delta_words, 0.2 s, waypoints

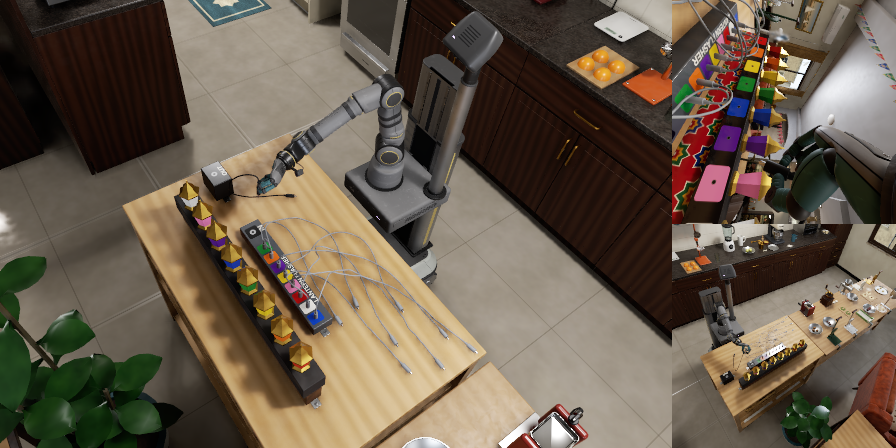R -179 1239 1052, -84 46 -29, 9 -40 -91, 4, tips 15 25 90, 16 46 91, 6 38 53. Base. Camera 1444, 4 80 60, 100 -5 0

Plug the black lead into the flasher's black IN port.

R down 26 near 14 tipaway 8 ccw 8 tipleft 3 close 4t500502499i501495497m500500500 B500500500
